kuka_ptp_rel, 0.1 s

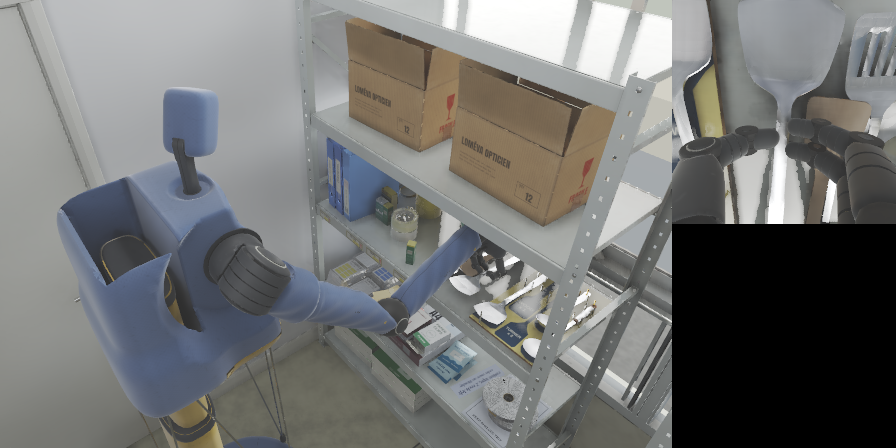R joints 43 3 -6 69 19 -114 -102, 969 -252 1040, -3 2 -100, 6 100 2, 7, tips 0 -17 158, 15 13 160, -15 13 160. Torso joints 931. Base. Camera -280 -1053 2371, 46 64 -62, 80 -60 -3

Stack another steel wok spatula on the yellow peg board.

PTP_REL {A1 -0.39, A2 0.46, A3 0.14, A4 0.94, A5 -0.23, A6 -0.10, A7 -0.12}
GRIP(0.0)
